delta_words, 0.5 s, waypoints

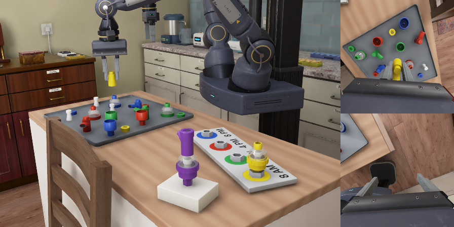R -99 184 1758, 0 100 0, -25 0 97, 110. L -204 253 1231, 0 100 0, -99 0 -16, 25. Base. Camera 421, -1 30 95, 100 3 0

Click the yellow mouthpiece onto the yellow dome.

R right 0 tipaway 0 L right 132 up 14 near 151 cw 29 close 10 B500500500
